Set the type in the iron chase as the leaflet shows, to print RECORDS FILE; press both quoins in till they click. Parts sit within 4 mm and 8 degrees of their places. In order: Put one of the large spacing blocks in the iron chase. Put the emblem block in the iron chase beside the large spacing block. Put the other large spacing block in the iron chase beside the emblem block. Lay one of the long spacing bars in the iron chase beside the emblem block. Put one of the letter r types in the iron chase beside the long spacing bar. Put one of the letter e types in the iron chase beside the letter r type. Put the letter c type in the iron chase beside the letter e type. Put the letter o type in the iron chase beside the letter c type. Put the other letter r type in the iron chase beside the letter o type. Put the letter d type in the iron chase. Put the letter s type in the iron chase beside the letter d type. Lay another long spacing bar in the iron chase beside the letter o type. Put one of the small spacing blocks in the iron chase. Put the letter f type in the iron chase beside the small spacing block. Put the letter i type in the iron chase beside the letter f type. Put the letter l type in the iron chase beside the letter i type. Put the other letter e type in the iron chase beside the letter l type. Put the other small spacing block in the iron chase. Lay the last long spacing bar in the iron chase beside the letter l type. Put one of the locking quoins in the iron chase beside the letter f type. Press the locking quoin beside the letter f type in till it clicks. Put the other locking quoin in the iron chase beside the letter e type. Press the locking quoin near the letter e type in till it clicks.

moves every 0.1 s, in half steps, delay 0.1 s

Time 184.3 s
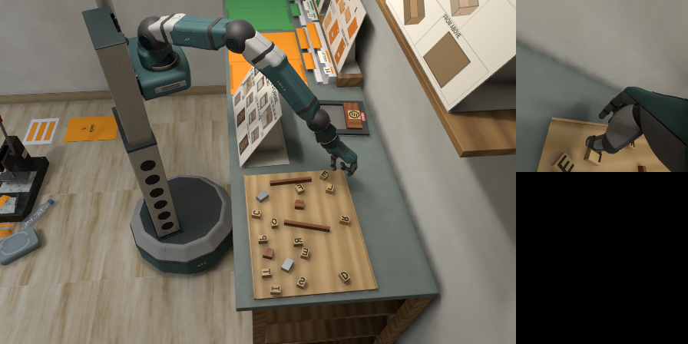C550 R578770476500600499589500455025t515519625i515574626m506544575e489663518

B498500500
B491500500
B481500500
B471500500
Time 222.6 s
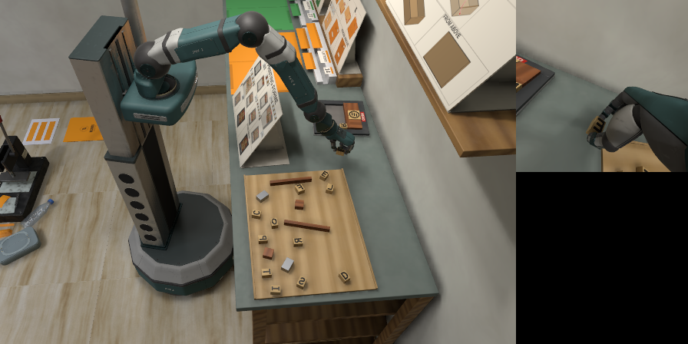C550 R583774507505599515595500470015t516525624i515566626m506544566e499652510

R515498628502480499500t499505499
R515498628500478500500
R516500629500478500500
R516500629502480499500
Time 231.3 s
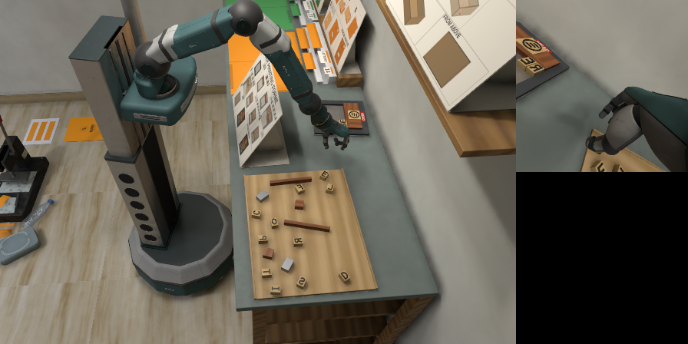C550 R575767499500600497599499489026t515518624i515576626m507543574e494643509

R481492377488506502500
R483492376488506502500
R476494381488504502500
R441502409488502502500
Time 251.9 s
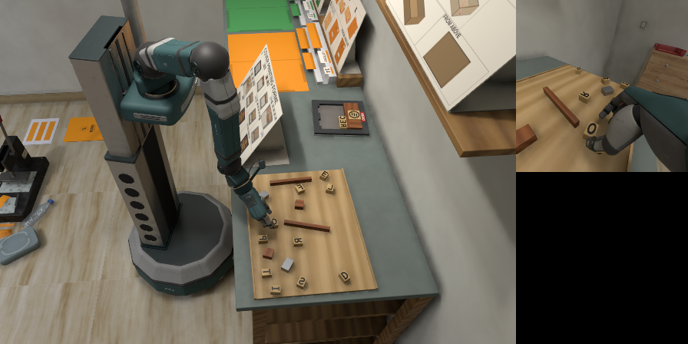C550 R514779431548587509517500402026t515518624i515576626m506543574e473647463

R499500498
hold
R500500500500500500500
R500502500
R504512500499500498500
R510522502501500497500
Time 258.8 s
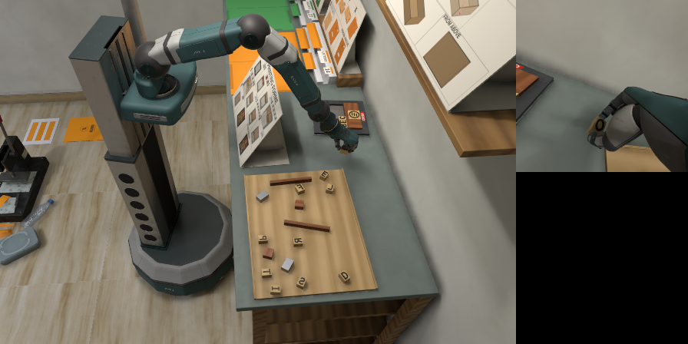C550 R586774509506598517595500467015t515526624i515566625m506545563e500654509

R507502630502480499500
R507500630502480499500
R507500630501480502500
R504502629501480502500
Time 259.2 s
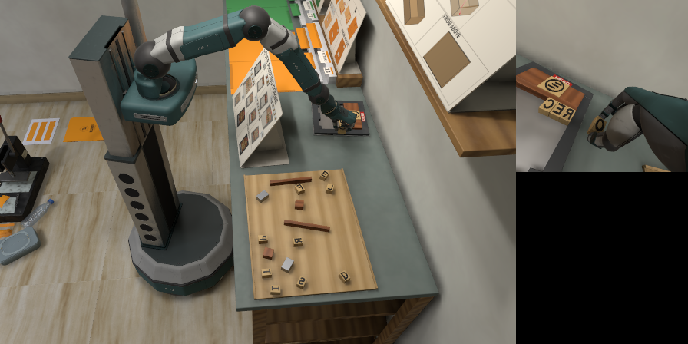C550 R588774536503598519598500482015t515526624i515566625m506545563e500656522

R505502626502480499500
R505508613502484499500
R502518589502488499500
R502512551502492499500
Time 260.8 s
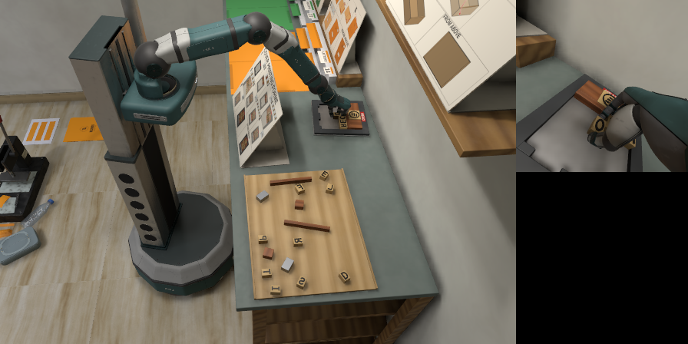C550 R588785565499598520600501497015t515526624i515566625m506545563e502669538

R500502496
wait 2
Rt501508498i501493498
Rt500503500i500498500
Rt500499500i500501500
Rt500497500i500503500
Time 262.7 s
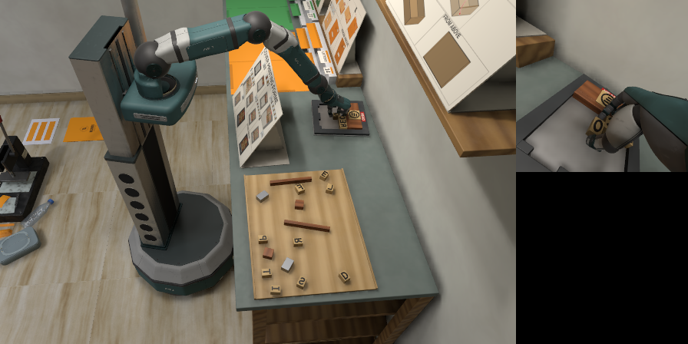C550 R588784564500598520600501496023t515521625i515572626m506545563e502668537

R497474499t500501500i500499500m500499503
R487480500499500503500i500498500m500499506
R474488502499500507500
R453496504500500509500m500500506
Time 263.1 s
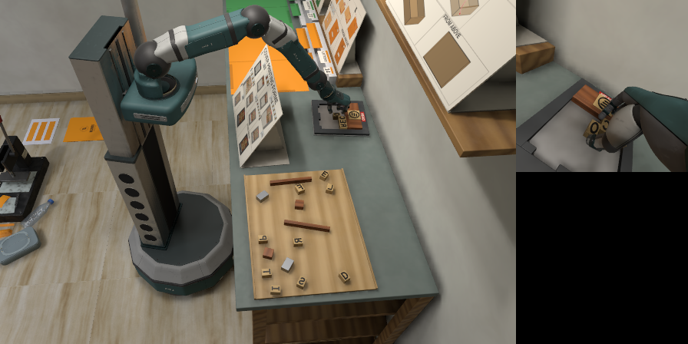C550 R586779564499598520600502496021t516522625i516572625m506544567e501663537

R437500508500500509500m500500505
R447506507501500506500m500499504
R470514502m500500502
R489522501m500500501
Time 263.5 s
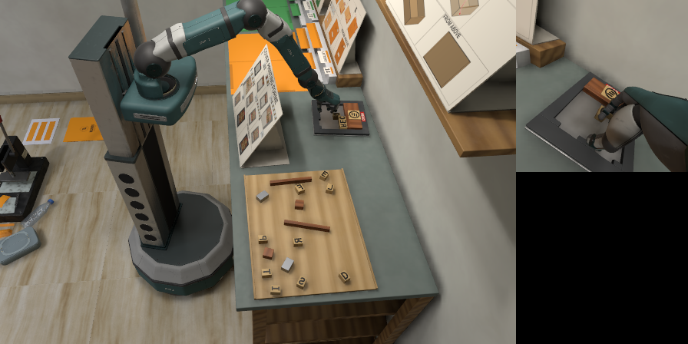C550 R575779565495598521600506496021t516522625i516572625m506543573e498657539

R498526501m500500501
R509516500
R517504498
R521498498
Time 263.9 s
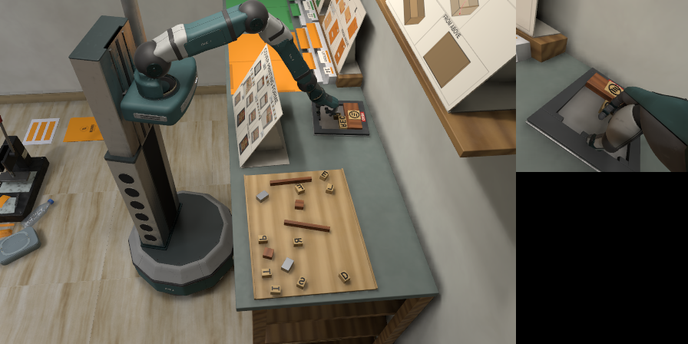C550 R576783565494598521600507496021t516522625i516572625m506543574e499660539

R521500498498500501500
R520500499
R519500497
R512500498
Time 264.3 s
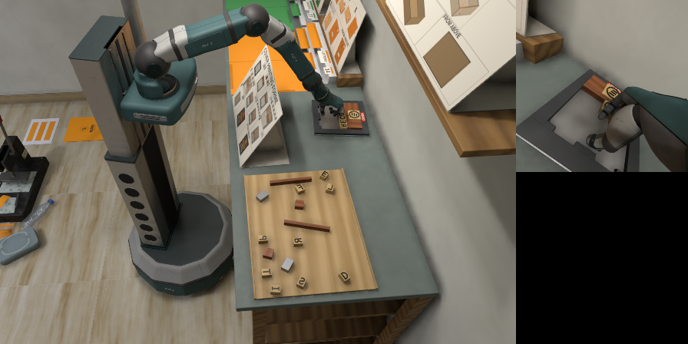C550 R580783565494598520600507496020t516522625i516571625m506543574e500662539

hold
Ri499503500
hold
R500500500i499505501
R498496501i499505501
R496490500i499505501
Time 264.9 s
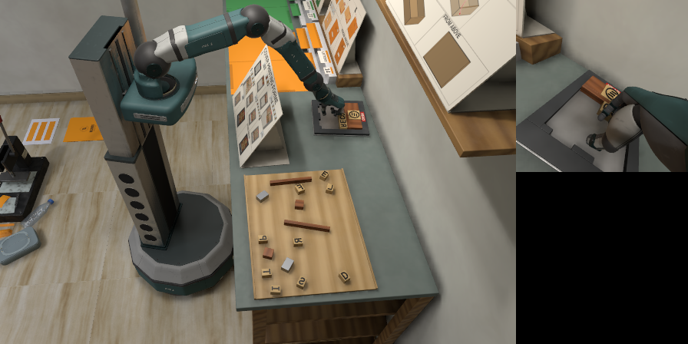C550 R581783565494598520600507496019t516522625i516569625m506543574e500663538

R497472499i499504500
R501456493499500498500i500501500
R502446465498500492500i500499500
R503448442495500487500i500498500
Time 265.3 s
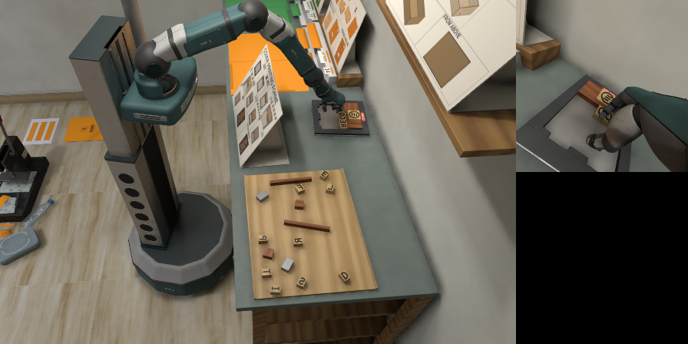C550 R581776564495598520600505496021t516522625i515573626m506543574e499658538

R504466455
hold
hold
hold
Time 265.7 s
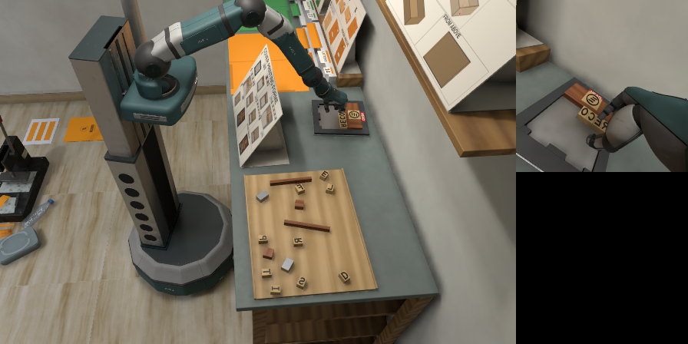C550 R582770556500598518600500496021t516522625i515572626m506543574e497651534

R501500497
hold
R500500491500502500500
R497500447500508500500
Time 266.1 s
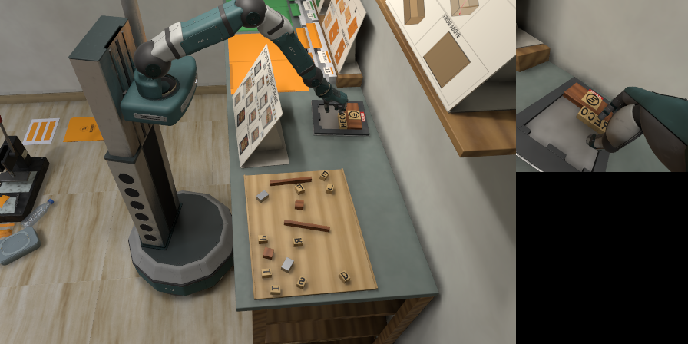C550 R582771556500598518600500496021t516522625i515572626m506543574e497651533

R496500398500516500500
R493502375500522500500
R494502372500522500500
R496502371500522500500
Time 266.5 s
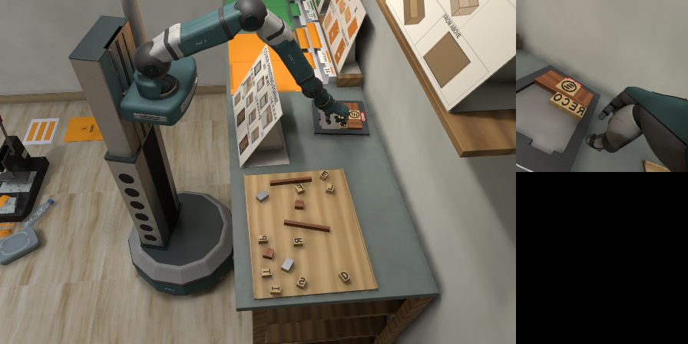C550 R581771535503598518599500483021t516522625i515572626m506543574e498649525

R495502369500522500500
R494502368500522500500
R492502369500524500500
R489502370502526499500
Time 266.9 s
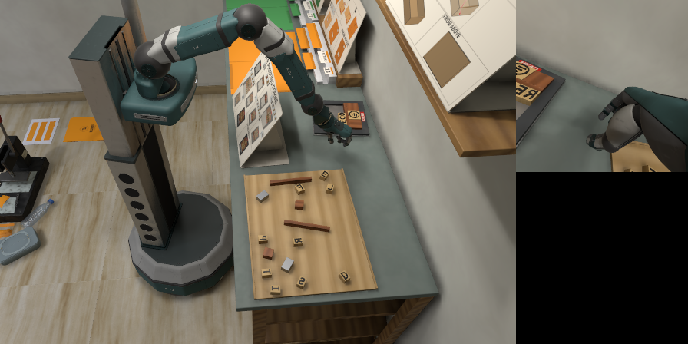C550 R580771508506598517594500467021t516522625i515572626m506543574e497649512

R479502373504528498500
R458504377508534494500
R438504381513542491500
R429504386515546490500
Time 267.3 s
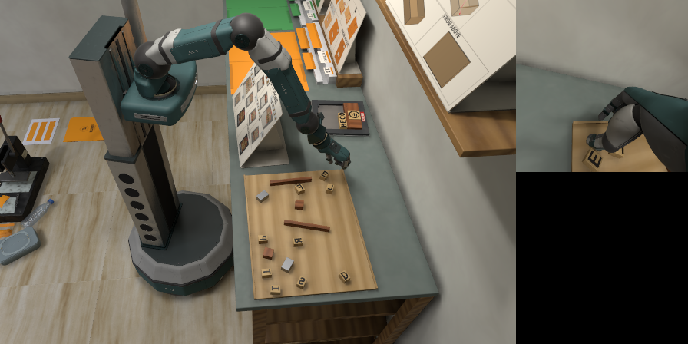C550 R574772482513597520584500445021t516522625i515572626m506543574e495648499

R429506386514544488500
R429506386511544487500
R428506389510544485500
R426506389510544484500
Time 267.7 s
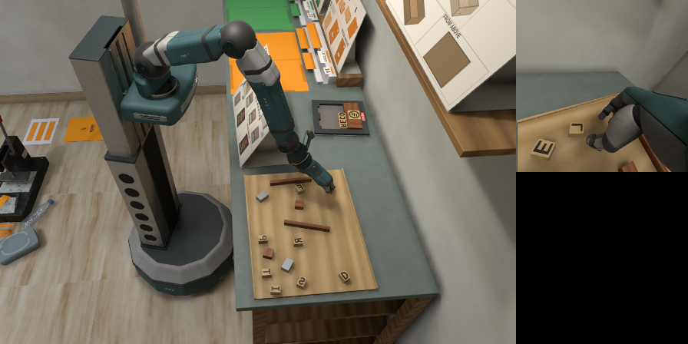C550 R560773459529593523561500421021t516522625i515572626m506543574e489646486

R426506389510542484500
R428506389508542485500
R426506389507540483500
R426506389504540482500
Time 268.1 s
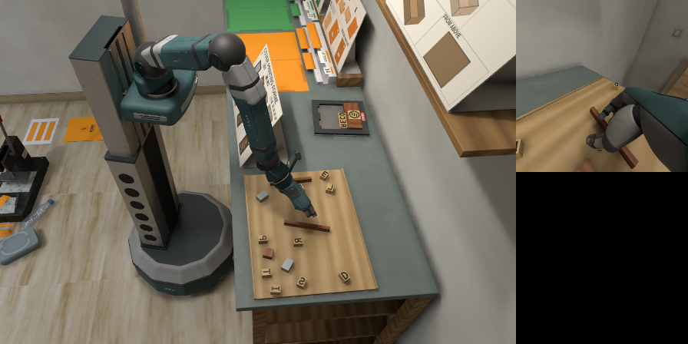C550 R545774435547587517533500406021t516522625i515572626m506543574e483648474

R429510395502536483500
R443522417502528486500
R460530440502520490500
R478522466500510496500
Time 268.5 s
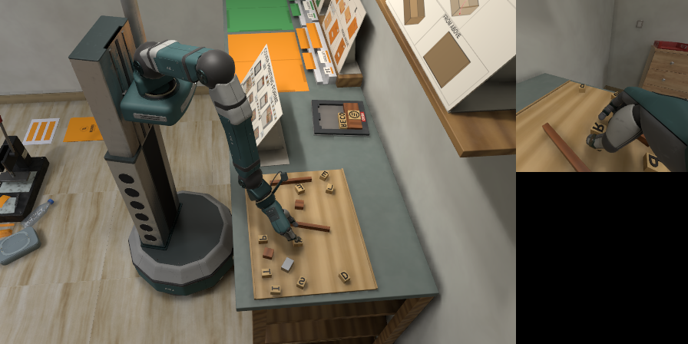C550 R533777416560580506510500400021t516522625i515572626m506543574e476652463

R491508487
hold
hold
hold
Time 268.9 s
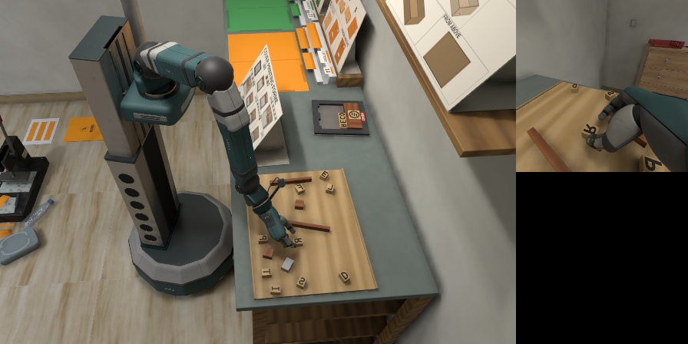C550 R531779413561579504507500400021t516522625i515572626m506543574e475656460

hold
R507512501501500497500
R514522502500500496500
R517528502500500496500
R516524501500500496500
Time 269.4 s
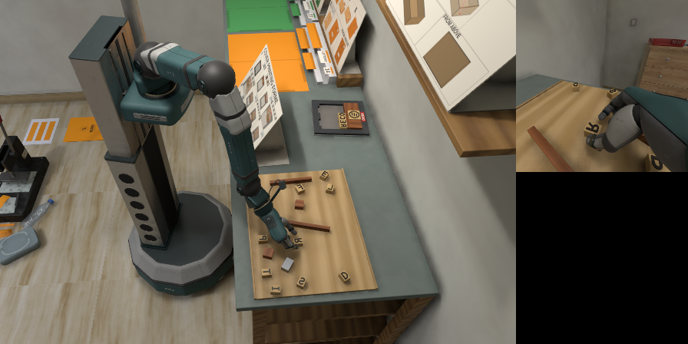C550 R533782413562578504507500400021t516522625i515572626m506543574e476658460

R509514500
hold
hold
Rt499506500i500493500
hold
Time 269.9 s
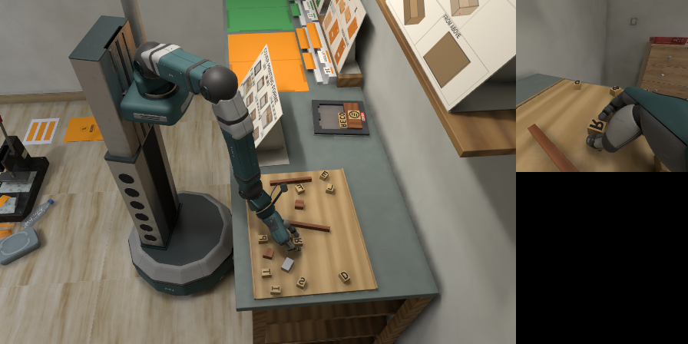C550 R535784413563577504507500400021t516522625i515572626m506543574e477662459

Rt499506500i500493500
Rt500505500i500493500
Rt501505500i501493500
Rt500501499i500497499
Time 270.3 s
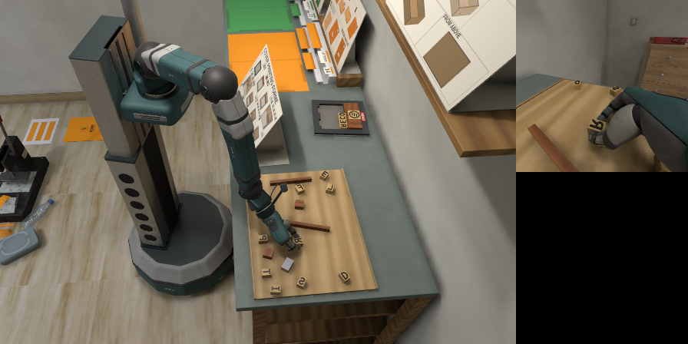C550 R535784413563577504507500400010t515529625i515564626m506543574e477662459

Rt501505498i501494498m500500499
Rt501506498i501494498m500500497
Rt501507498
Rt500506499m500500497
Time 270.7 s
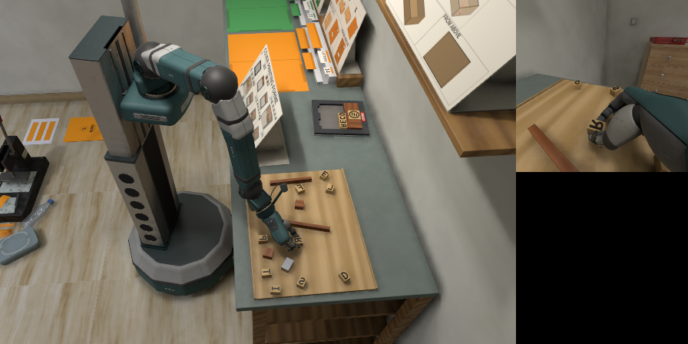C550 R535784413563577504507500400009t515529624i515562626m506544573e477662459

Rm500500497
hold
Rm500500497
hold
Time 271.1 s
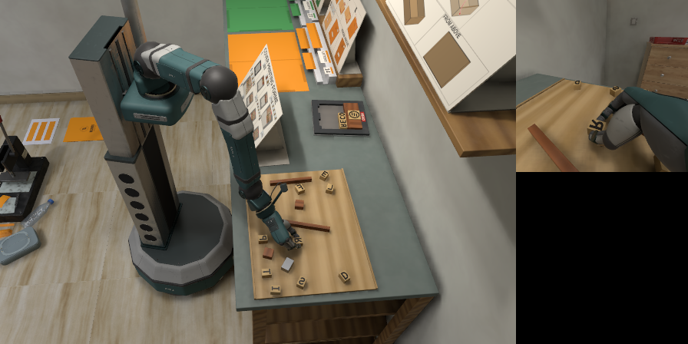C550 R535784413563577504507500400009t515529624i515562626m507544569e477662459

R501502502
R503502501499498503500
R504498500497486520500
R506496499494474537500
R508496498493466542500
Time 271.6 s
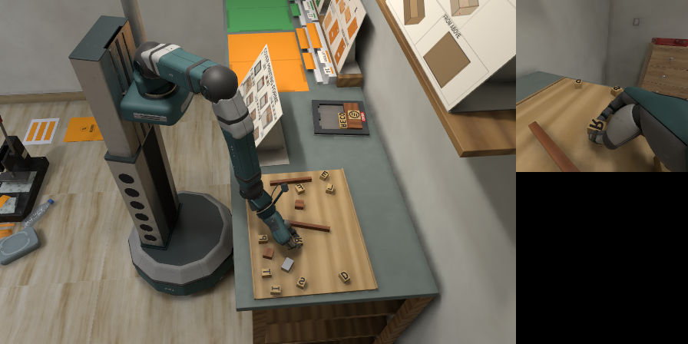C550 R535784413559581506511499401009t515529624i516562626m507544567e477661460

R508498498490462541500
R508498498486458539500
R507498501485456535500
R505498502483456532500
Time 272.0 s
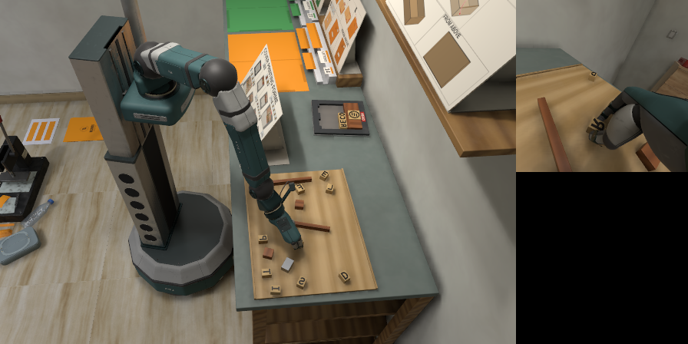C550 R536785413529595511538499408009t515529624i516562626m507544567e477658461

R505498502482456530500
R506498503480454526500
R507500505477454525500
R505500506475452522500
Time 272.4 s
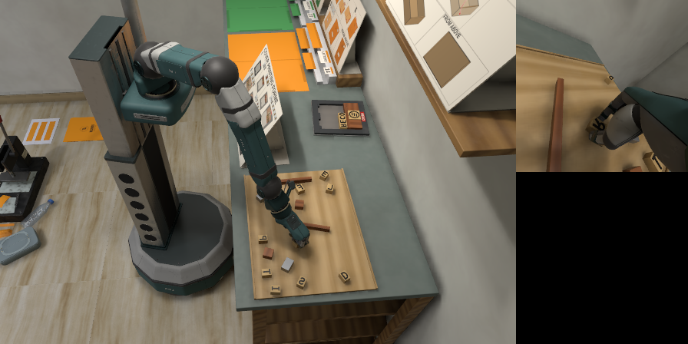C550 R536784413504600503567499426008t515529624i516562626m507544567e478657462

R504502507473454521500
R503502505471454518500
R501502506468456517500
R502502508466456513500
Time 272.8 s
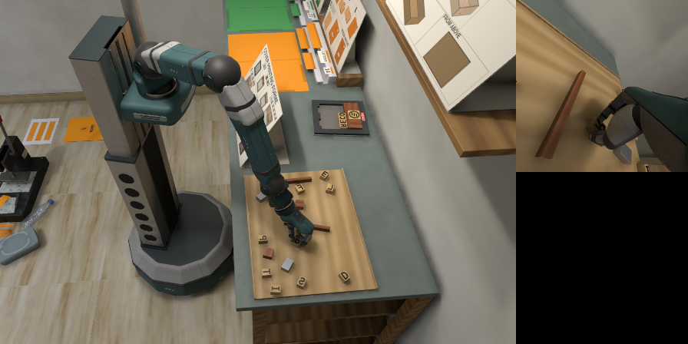C550 R536785413491598482589499454009t515529624i516562626m507544567e480657464

R500504509464458512500
R497506508460460510500
R497506508458462506500
R497506508455466505500
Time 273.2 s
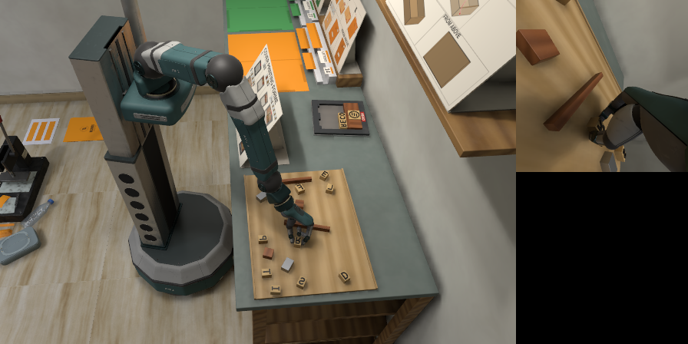C550 R536785414493588453599499484009t515529624i516562626m507544567e481658465

R497506506456470503500
R497504504470482500500
hold
hold
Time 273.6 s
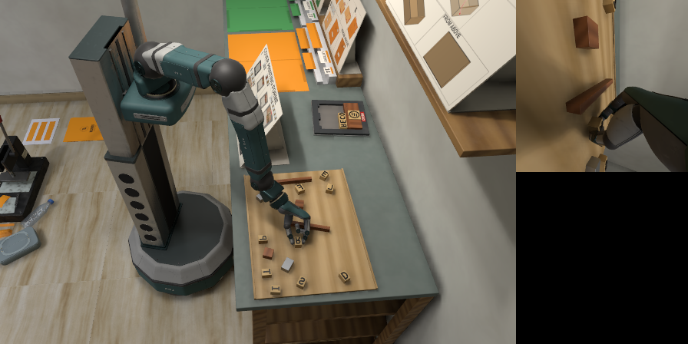C550 R536785414504571430600500505009t515529624i516562626m507544567e483662466

hold
Rt502506499m500500499
hold
hold
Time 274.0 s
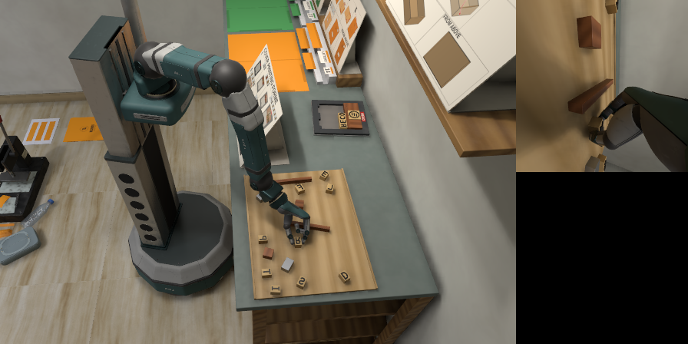C550 R536785414504570429600500506009t515529624i516562626m507544567e483662466

hold
Rt500503499i500497499
Rt499500500i500499500
Rt500498500i500502500
Rt500496500i500504500
Rt501494500i500508500m500500502
